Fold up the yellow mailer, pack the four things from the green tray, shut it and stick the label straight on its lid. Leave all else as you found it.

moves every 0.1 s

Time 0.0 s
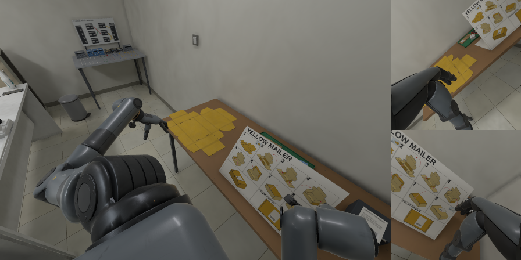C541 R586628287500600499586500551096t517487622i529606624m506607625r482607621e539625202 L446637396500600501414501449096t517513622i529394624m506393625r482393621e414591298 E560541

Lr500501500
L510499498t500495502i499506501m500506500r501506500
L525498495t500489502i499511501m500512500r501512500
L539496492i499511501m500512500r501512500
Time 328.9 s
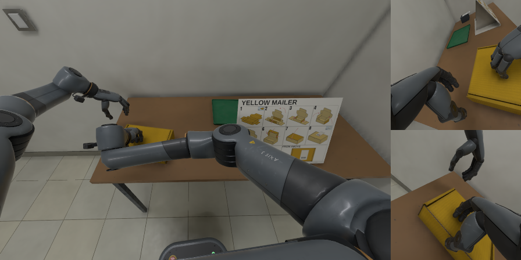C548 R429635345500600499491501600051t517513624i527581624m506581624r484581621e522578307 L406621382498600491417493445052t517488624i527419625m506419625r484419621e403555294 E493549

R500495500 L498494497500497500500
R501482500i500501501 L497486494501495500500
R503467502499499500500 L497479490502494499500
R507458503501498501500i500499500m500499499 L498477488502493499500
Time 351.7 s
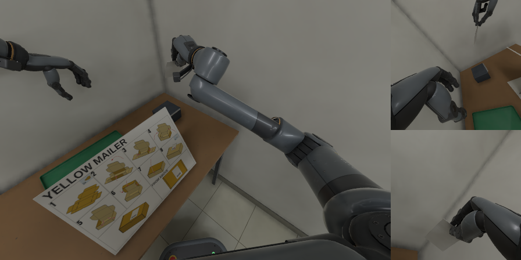C548 R481560389467571562467430563000t517538623i524551625m506551624r486542556e576586306 L400570356503600508462509408052t517488624i527419625m506419625r484419621e378519244 E493549

B493500498
Ri500496498m500498499r500501500 B486500494
B478500488
B470501481
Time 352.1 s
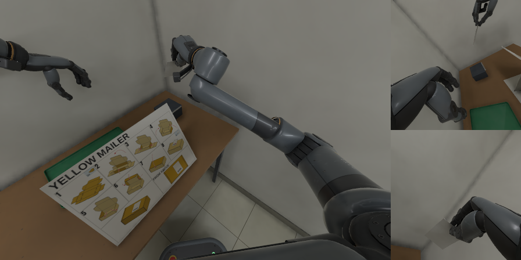C548 R481560389467571562467430563000t517538623i524552625m506551624r486543556e576585307 L400570356503600508462508408052t517488624i527419625m506419625r484419621e378519245 E493549

B462502475
R502498498501501500500 L502498499 B456502471
R503499499 B450503472
B444503471
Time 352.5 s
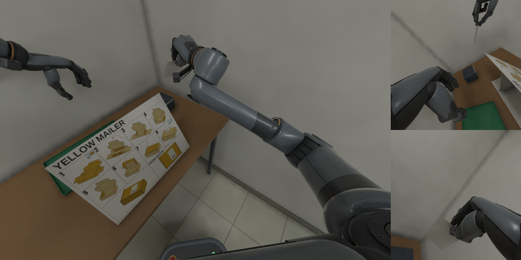C548 R482560389468571563468429563000t517538623i524552625m506551624r486543556e574586309 L400570356503600508462508408052t517488624i527419625m506419625r484419621e378519245 E493549

B439504471
B435504472
B432504473
R500499499 B430504475
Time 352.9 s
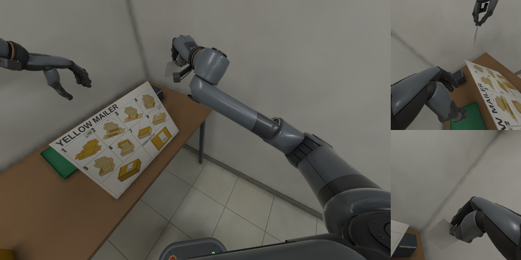C548 R482560389468571563468429563000t517538623i524552625m506551624r486543556e574586311 L400570356503600508462509408052t517488624i527419625m506419625r484419621e377519247 E493549

B428504476
B426504476
B427504478
B429504480
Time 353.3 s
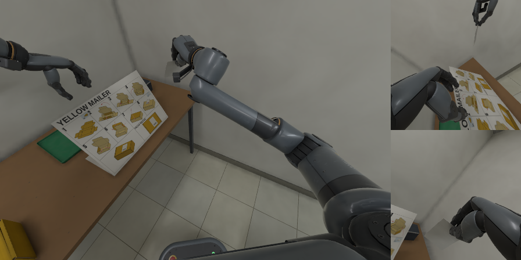C548 R482560389468570563468429563000t517538623i524552625m506551624r486543556e574586311 L400569356503600508462509408052t517488624i527419625m506419625r484419621e377519247 E493549

B430503482
R498501501 L499501500 B432503483
B436503483
B441503483
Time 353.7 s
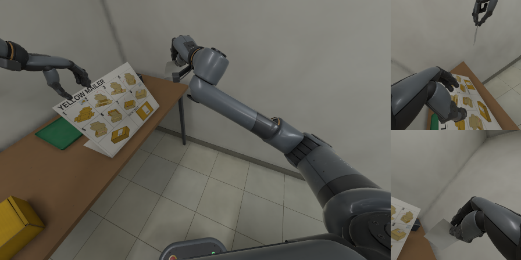C548 R481559389468570563468429563000t517538623i524552625m506551624r486543556e574586311 L400569356503600508462509408052t517488624i527419625m506419625r484419621e378519247 E493549

B446502486
B452502489
B458501491
B465501493
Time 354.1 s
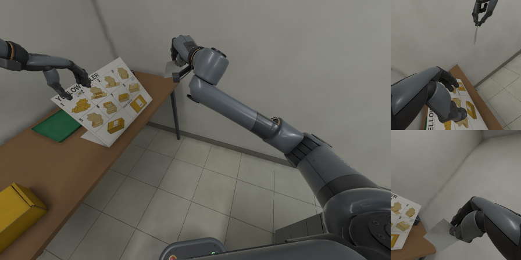C548 R481560389468570563468429563000t517538623i524552625m506551624r486543556e575586309 L400569356503600508462509408052t517488624i527419625m506419625r484419621e378519246 E493549

B472501497
B479501499
B487501502
hold
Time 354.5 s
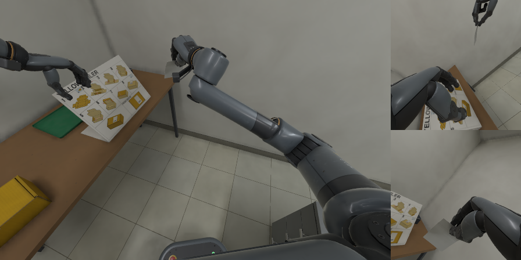C548 R481559389468570563468429562000t517538623i524552625m506551624r486543556e575586307 L400569356503600508462509408052t517488624i527419625m506419625r484419621e378519245 E493549

B500501506
B502501511
L500501501 B503501519
B505501528
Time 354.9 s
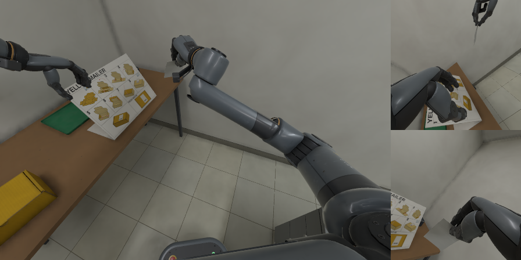C548 R481560389468571563468429563000t517538623i524552625m506551624r486543556e576586305 L400570356503600508462508408052t517488624i527419625m506419625r484419621e378519245 E493549

L498499498 B506501537
R498500500 B507501544
B507501551
R498500500500499500500 B508501558
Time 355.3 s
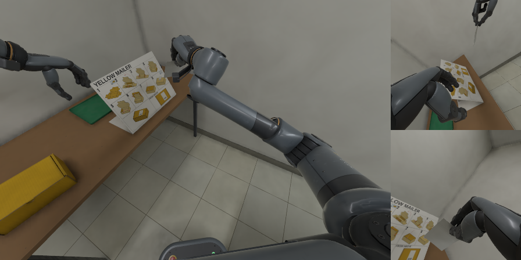C548 R481560389468571563467429563000t517538623i524552625m506551624r486543556e577586304 L400570356503600508462508408052t517488624i527419625m506419625r484419621e379519246 E493549

L500500499 B509501564
L499500499 B510501570
B511501574
B511502577
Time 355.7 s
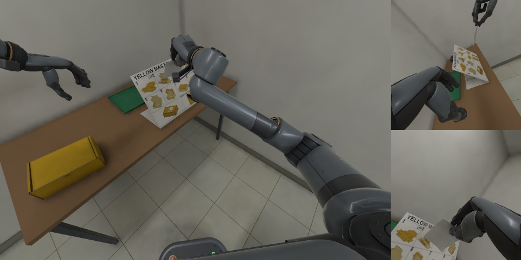C548 R481560389467571563467429562000t517538623i524552625m506551624r486543556e578586303 L400570356503600508462509408052t517488624i527419625m506419625r484419621e379519246 E493549

B511502579
B511502581
B511502581
L500500499 B511502582
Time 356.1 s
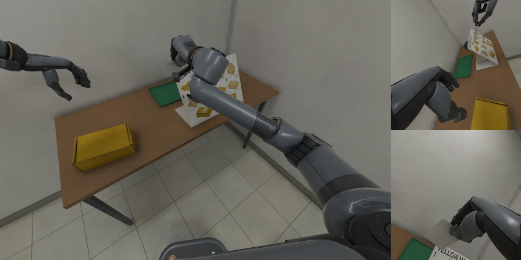C548 R481560389467571563467429562000t517538623i524552625m506551624r486543556e578586303 L400570356503600508462509408052t517488624i527419625m506419625r484419621e379519247 E493549

R499500499 B511502580
B510502577
B510502573
B509502569
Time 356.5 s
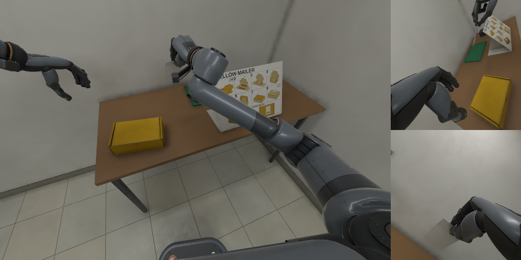C548 R481560389467571563467429562000t517538623i524552625m506551624r486543556e578586304 L400570356503600508462509408052t517488624i527419625m506419625r484419621e379519246 E493549

R502499500 B508502566
B507502560
L501499500 B507502554
B506502546
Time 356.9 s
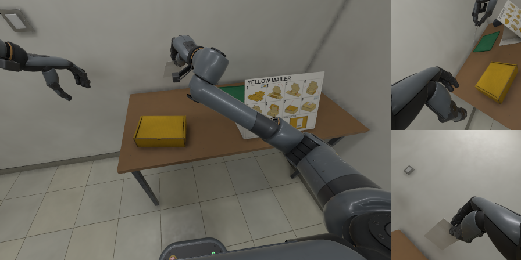C548 R481560389467571563467429562000t517538623i524552625m506551624r486543556e577586305 L400570356503600508462509408052t517488624i527419625m506419625r484419621e379519245 E493549

B504502538
R502500500 B503502531
L502499500 B502502523
B501502514
